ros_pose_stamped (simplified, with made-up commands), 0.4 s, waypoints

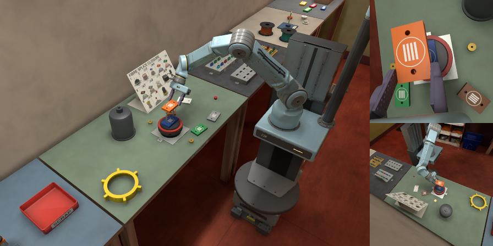R 409 -483 182, 68 0 -74, 0 -100 -1, 49. Camera 1303 264 1040, -61 -45 -66, -60 80 0
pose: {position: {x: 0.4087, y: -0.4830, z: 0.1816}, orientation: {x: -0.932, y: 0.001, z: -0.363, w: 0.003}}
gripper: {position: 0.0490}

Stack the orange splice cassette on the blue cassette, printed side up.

pose: {position: {x: 0.4115, y: -0.4870, z: 0.1745}, orientation: {x: -0.931, y: 0.001, z: -0.366, w: 0.000}}
gripper: {position: 0.0405}
